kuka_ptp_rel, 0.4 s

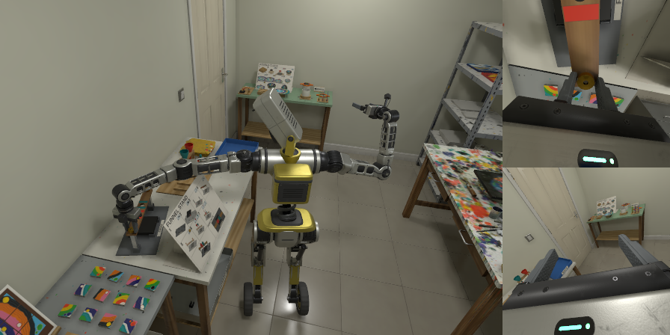R joints 20 69 53 110 -83 82 6, 361 -441 1326, 94 33 -9, 31 -94 -14, 110. L joints 99 100 77 34 94 91 -148, -200 736 934, 0 0 -100, -26 -96 0, 35. Torso joints 394. Base. Camera -1187 247 1929, 83 -4 -55, -3 -100 3

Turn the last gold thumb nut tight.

R: PTP_REL {A1 -0.02, A2 0.01, A3 -0.07, A4 -0.03, A5 -0.01, A6 -0.06, A7 -0.03}
L: PTP_REL {A1 0.07, A2 -0.56, A3 0.26, A4 1.00, A5 -0.32, A6 -0.17, A7 42.30}
L: GRIP(40.3)
